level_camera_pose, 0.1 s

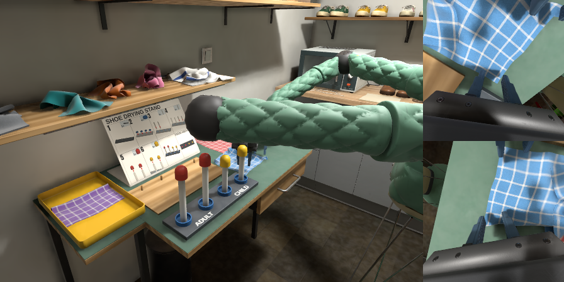R 237 604 1187, -7 94 -34, -98 0 20, 37. L 146 602 1076, 0 100 0, 96 0 -29, 37. Base. Camera 645, 0 42 91, 100 0 0
R559651547493594466402500520037 L537650519500600500596500471037 B500500500

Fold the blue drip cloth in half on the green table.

R559652547493594466402500521037 L537652519500600500596500471037
